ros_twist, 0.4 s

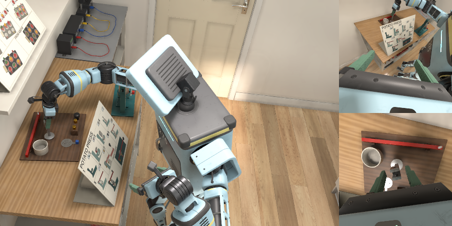R 557 -446 124, 20 -1 -98, -5 -100 0, 52. L 308 254 445, 16 -76 -63, -97 -25 5, 110. Base. Camera 650 956 1533, -35 -62 -70, -91 40 10

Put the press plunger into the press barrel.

right_twist: {linear: {x: 0.000, y: 0.000, z: 0.000}, angular: {x: 0.00, y: 0.00, z: 0.00}}
right_gripper: {position: 0.000}
left_twist: {linear: {x: 0.000, y: 0.000, z: 0.000}, angular: {x: 0.00, y: 0.00, z: 0.00}}
left_gripper: {position: 0.110}
cmd_vel: {linear: {x: 0.000, y: 0.000}, angular: {z: 0.000}}
